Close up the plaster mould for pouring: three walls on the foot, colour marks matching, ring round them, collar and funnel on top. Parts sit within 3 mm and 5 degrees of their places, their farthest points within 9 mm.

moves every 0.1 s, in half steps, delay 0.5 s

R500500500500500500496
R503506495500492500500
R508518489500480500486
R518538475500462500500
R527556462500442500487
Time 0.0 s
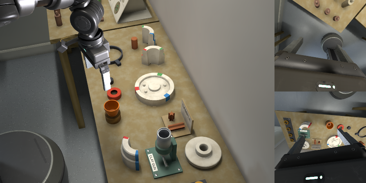C546 R465670436500600500447500585110e426578391 L355677627500600500553500415110e298582631

R534574450500424500500
R539584444500412500486
R541592440500404500500
R542592439501400498488
R541592440501402498500
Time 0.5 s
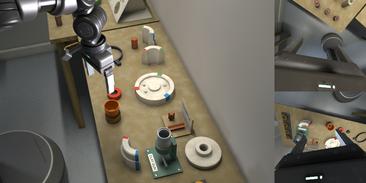C546 R468677431500600500427500569083e428581390 L355677628500600500553500416110e298582631

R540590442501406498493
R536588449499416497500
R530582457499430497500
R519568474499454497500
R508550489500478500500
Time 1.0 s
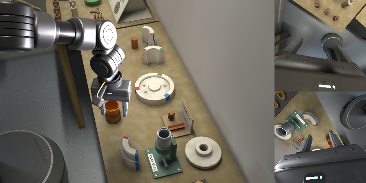C546 R478699417499600500400499495057e435593389 L355677627500600500553500415110e298582631

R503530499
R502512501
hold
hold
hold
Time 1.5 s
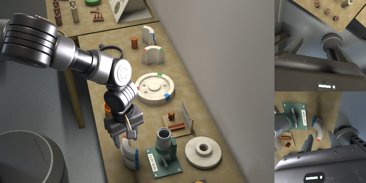C546 R484718408499600500415499447050e442603393 L355677627500600500553500415110e298582631

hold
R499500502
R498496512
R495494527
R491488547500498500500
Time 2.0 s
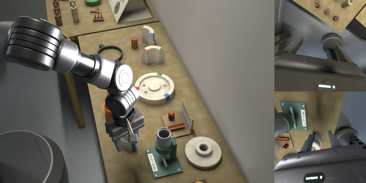C546 R484719408500600500416500446050e442605393 L355677627500600500553500415110e298582631

R487486566
R487486575
R486492572
R490506549500500500500
R494518524
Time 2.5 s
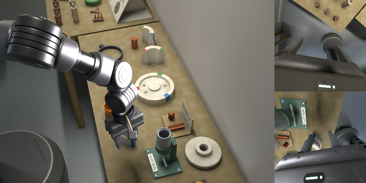C546 R483718412500600500416500446050e443603395 L355677627500600500553500415110e298582631

R496516507
R499506502
hold
hold
R499504511
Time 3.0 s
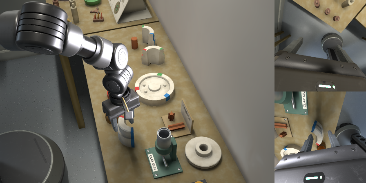C546 R481719427500600499416500446050e446602402 L355677628500600500553500415110e298582631

R497512519
R497522523500498500500
R498528521
R498534512
R498536504
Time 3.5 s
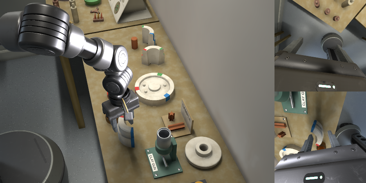C546 R481719428500600500416500446050e447603403 L355677628500600500553500415110e298582631

R500532500
R500526500
R500516500
hold
hold
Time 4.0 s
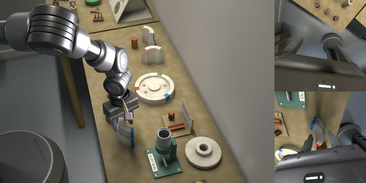C546 R480727432500600500416500445050e450607407 L355677628500600500553500415110e298582631

R498498499500500500460
R498500499500500500460
R500500500500500500460
R500500500500500500460
hold
hold
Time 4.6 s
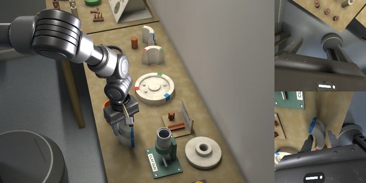C546 R480730432500600500416500445050e451610408 L355677628500600500553500415110e298582631

hold
hold
R500488500
R500474500
R500450500
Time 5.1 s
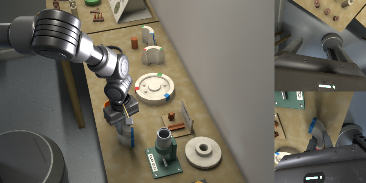C546 R480730432500600500416500445024e451610408 L355677627500600500553500416110e298582631

R498432499
R493416492501494498500
R485408478500488500500
R473414458500476500500
R462428443500468500500
R458450439500464500500e446460444
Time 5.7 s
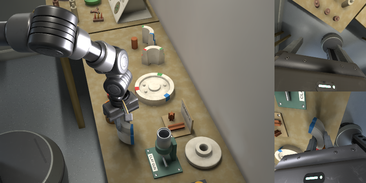C546 R480722431500600500416500445024e448604405 L355677627500600500553500415110e298582631

R461464442499468502500
R470476454499474502500
R481486472500482500500
R490494485
R497498494
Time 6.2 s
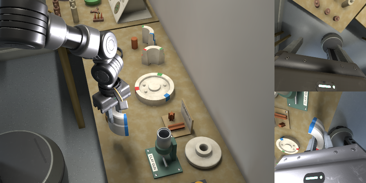C546 R473703421501600501430501429024e436591392 L355677627500600500553500415110e298582631

hold
hold
hold
B503500504
B513500517
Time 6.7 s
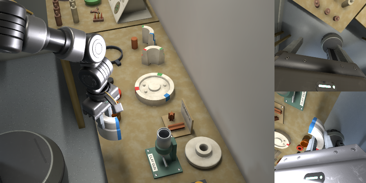C546 R468699414500600501440501420024e430588386 L355677627500600500553500416110e298582631

R501498503 L499500502 B526501536
R506500510 B537502553
L503508511 B544502561
R504498509497498501500 B547503563
B545502561
R496496498 B537502551
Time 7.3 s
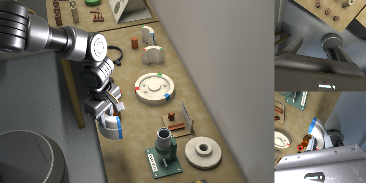C546 R473699420501600501442501418024e439588395 L353676629500600501556500417110e295582633

B526501535
L498496495 B513501518
R496496491
R497498489503502499500 L499494493
hold
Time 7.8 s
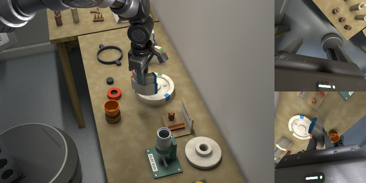C546 R504700476500600499464499407024e474588439 L337677652500600500574500433110e281582639

hold
hold
hold
hold
hold
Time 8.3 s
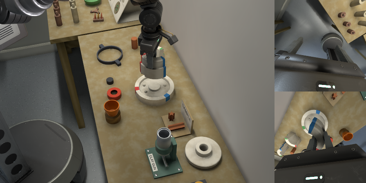C546 R506699482500600501466501406024e477588445 L335676653500600500576500435110e279582640

hold
hold
R498508499
R496520495
R494540490
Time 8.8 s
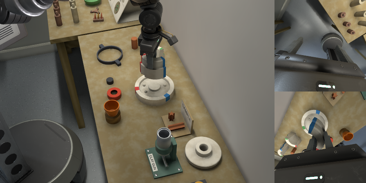C546 R506699483500600501466501406024e478588445 L335676653500600500576500435110e279582640

R492552489
R493560487
R494558490
R496546491
R496530495500500500500
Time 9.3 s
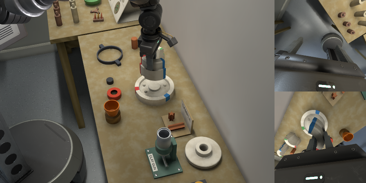C546 R506702482500600500466500406024e479591445 L335677654500600500576500435110e279582640

R497514496
hold
hold
hold
R502506505
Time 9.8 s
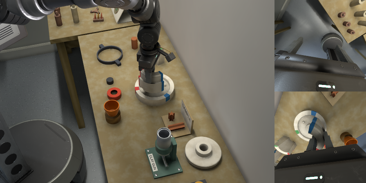C546 R504716479500600501466500406024e482600444 L335676653500600500576500435110e279582640

R503516511
R502522513
R503522511503500499500
R502518508
R501514503
R499506502500500500500
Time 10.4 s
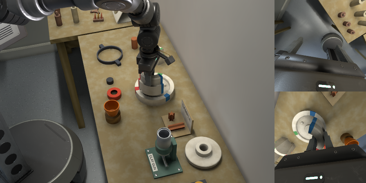C546 R504719480500600500466500406024e484601446 L335676653500600500576500435110e279582640

hold
hold
hold
R500500500500500500525
hold
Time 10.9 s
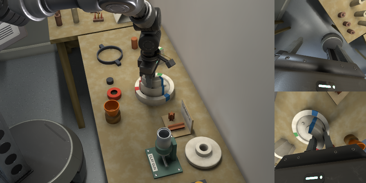C546 R505723482500600501466501406024e485604447 L335676653500600500576500435110e279582640

hold
hold
hold
hold
R499488497
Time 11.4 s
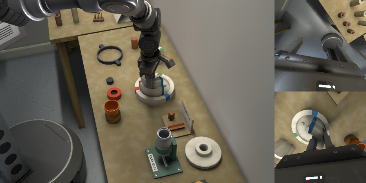C546 R505723482500600501466501406034e485604448 L335676653500600500576500435110e279582640

R498470499
R494446503
R487428507
R474414515
R458406523
R448404529e462424502
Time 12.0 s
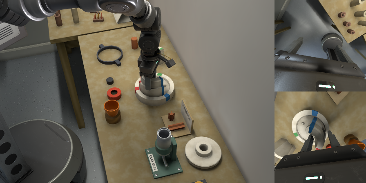C546 R505721482500600501466501406049e484603447 L335676653500600500576500435110e279582640

R444406529497500501500
R441408530
R440412531
R445420530
R453430525
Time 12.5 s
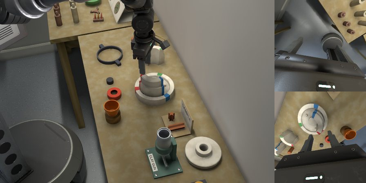C546 R497700486501600502466502406049e477588444 L335676653500600500576500435110e279582640

R465450520
R477466513499500502500
R489484508
hold
R500500500
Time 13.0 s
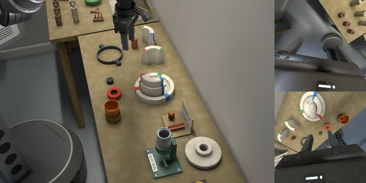C546 R482677493501600500466501406049e466571445 L335676653500600500576500435110e279582640

hold
hold
hold
R502500496502502501500
R504502493502506501500
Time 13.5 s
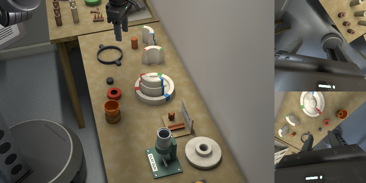C546 R480674495500600500466500406049e463568446 L335676653500600500576500435110e279582640

R507504488504510500500
R507506483506516501500
R509506480508520502500
R508510477510524503500
R506516476512526504500
R504522475512530507500e499548438
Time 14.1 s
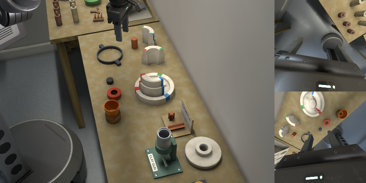C546 R481674494500600501464501407049e463569443 L335676653500600500576500435110e279582640

R503528477513532509500e500558436
R501534482515532510500e502568437
R495542488516532513500e504576443
R489548499517532516500e507586445
R484554509516532520500e513598455
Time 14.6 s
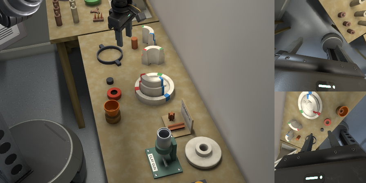C546 R483677489498600510446507416049e462577430 L335676653500600500576500435110e279582640

R477558522515528522500e518604467
R472562535514524524500e523606483
R469562549512522525500e530610496
R464558562509518525500e535610510
R457552575509512525500e539606528
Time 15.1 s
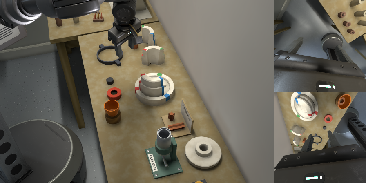C546 R482687486491597525424509436049e464597415 L335676653500600500576500435110e279582640

R454548582506506523500
R453538588502502522500
R451532592499498520500e551574578
R452524593496494516500e551556591
R456516590493490510500e551534603
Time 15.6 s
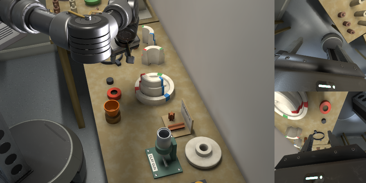C546 R474702497477590538412497452049e471625415 L335676653500600500576500435110e279582640

R456512585490488506500e548524610
R465506574488488501500e541502609
R471500566487488495500e536488610
R481496556483490489500e530474609
R490492549483490484500e524462608
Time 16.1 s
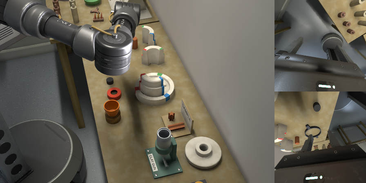C546 R462711519462585537414482452049e484642436 L335676653500600500576500435110e279582640

R499490540483490482500e517448603
R507486533484492480500e509442593
R515484526485494478500e503438583
R522480523486496475500e497438578
R525484516488496475500e493440564
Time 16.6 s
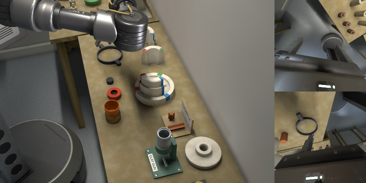C546 R454711536462590523419479446049e492638464 L335676653500600500576500435110e279582640

R528478515490498476500e490440556
R528478511489500478500e489444551
R527480508491500479500e488452543
R524482506493500483500e486458534
R520484504496500486500e488464523
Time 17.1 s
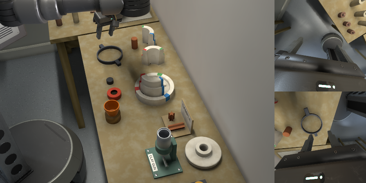C546 R457708544479597509419487443049e493623484 L335677653500600500576500435110e279582640

R514486503497500489500
R509490500
R504496500499502497500
hold
hold
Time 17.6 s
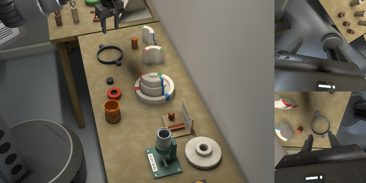C546 R464703546496600501417497444049e489611494 L335677653500600500576500435110e279582640

hold
R510504507
R522506514
R542510527
R558512540
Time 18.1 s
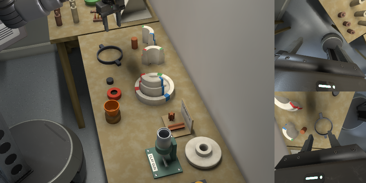C546 R466701547500600500417500444049e489610495 L335676653500600500576500435110e279582640

R575516551e493506535
R582518558
R588520564
R588522561
R584524559
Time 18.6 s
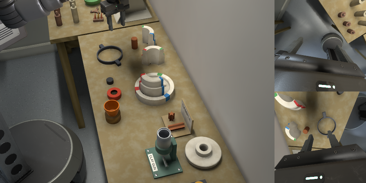C546 R473703552500600500417500444049e489611498 L335676653500600500576500435110e279582640

R580528554
R566536547
R551544536
R529544522
R511536508
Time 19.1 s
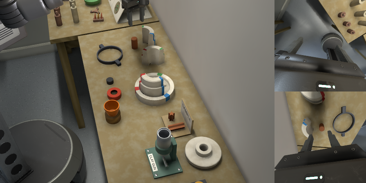C546 R495708567499600500417499444049e485616511 L335676653500600500576500435110e279582640

R502522501
hold
R500500500
hold
hold
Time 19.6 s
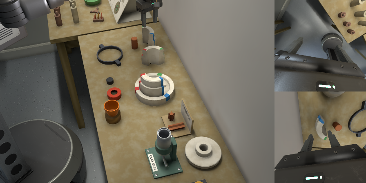C546 R505719574499600500417499444049e481625523 L335677654500600500576500435110e279582640

R500512500
R500524500
R498536499
R500540500
R500538500
R500532500
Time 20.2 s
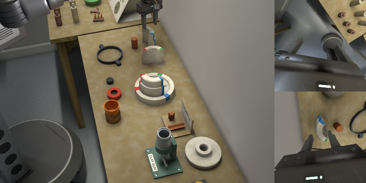C546 R505719575500600500417500444049e481626523 L335676653500600500576500435110e279582640

R500518500
hold
R500500500
R500500500500500500460
R500500500500500500460
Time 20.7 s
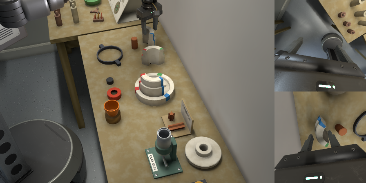C546 R505728575500600500417500444049e480632525 L335676653500600500576500435110e279582640

R500500500500500500460
R500500500500500500464
hold
hold
R500500500
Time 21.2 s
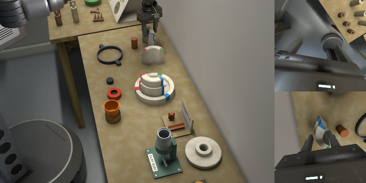C546 R505730575500600500417500444036e480633525 L335676653500600500576500435110e279582640

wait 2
R500486500e501484498
R500468500e501472494
R500438500e508452489
R499420493
R506408472500504500500
R509414446500508500500
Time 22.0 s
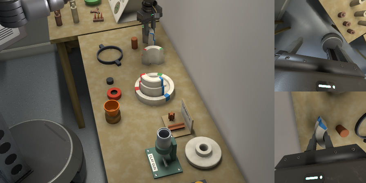C546 R505729575500600500417500444024e480633525 L335676653500600500576500435110e279582640

R516438415500512500500
R519462397499514502500
R521486384499516502500e531482392
R521494384499516502500e525488391
R521498384499516502500e519496390
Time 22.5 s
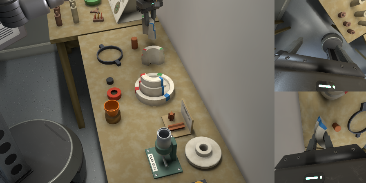C546 R506711570500600500415500447024e483619516 L335677654500600500576500435110e279582640

R520498383500518500500e513500391
R520498383500516500500
R521498382500516500500
R521500384499516502500
R522500387499518502500
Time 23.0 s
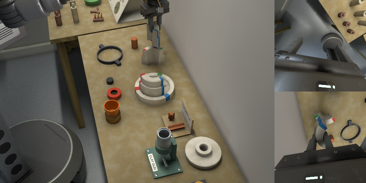C546 R512706542500600500409500458024e491614489 L335677653500600500576500435110e279582640

R519506392499516502500
R517514400500514500500
R516528415500512500500
R512540436500510500500
R506546464
